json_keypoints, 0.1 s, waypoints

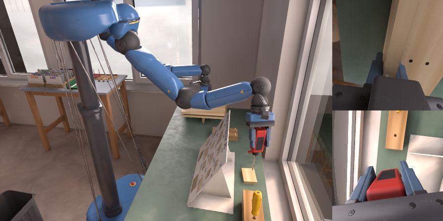R 409 -738 1075, -13 -27 -95, -92 40 1, 46. L 630 -24 926, 4 5 -100, -64 -77 -7, 19. Base. Camera -236 -1308 1648, 36 81 -46, 90 -43 -6
{"right": {"points": [425.0, -704.9, 1189.5, 439.4, -750.7, 1074.6, 378.7, -724.5, 1075.6]}, "left": {"points": [624.6, -29.9, 1045.7, 617.1, -38.9, 924.7, 642.2, -8.7, 927.3]}, "base": [0.0, 0.0, 0.000]}

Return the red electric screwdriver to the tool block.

{"right": {"points": [390.0, -746.0, 1186.2, 391.9, -792.7, 1072.2, 344.3, -762.7, 1073.0]}, "left": {"points": [622.8, -30.3, 1045.8, 621.5, -31.8, 925.4, 634.3, -16.4, 926.7]}, "base": [0.2, 0.0, 0.000]}
